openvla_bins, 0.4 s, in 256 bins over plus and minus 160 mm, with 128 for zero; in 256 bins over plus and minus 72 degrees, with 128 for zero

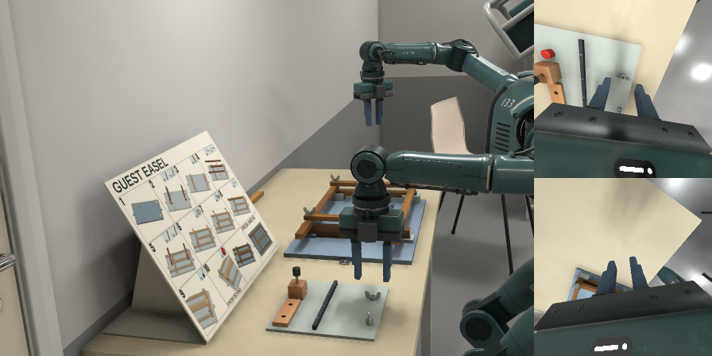R 324 -172 1930, 6 96 26, 92 -16 36, 24. L 195 176 1178, 6 96 26, 94 4 -35, 42. Base. Camera 1323, -6 -96 -26

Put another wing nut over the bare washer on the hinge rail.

128 128 128 128 128 128 56 129 144 132 128 128 128 98 128 128 128
